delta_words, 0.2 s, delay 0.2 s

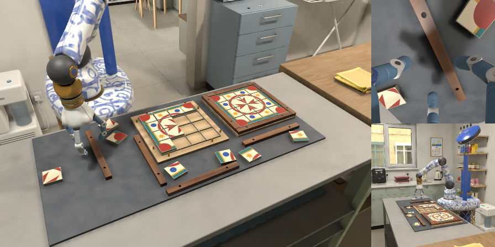R -294 612 700, 6 100 3, 90 -4 -44, 69, tips 0 -42 146, 37 22 146, -37 21 147. Base. Camera 680, 1 61 79, 100 -1 0

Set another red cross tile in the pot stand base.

R left 70 down 6 near 79 tipnear 2 ccw 16 tipleft 3 close 1t500500500i500500500m500500500 B500500500
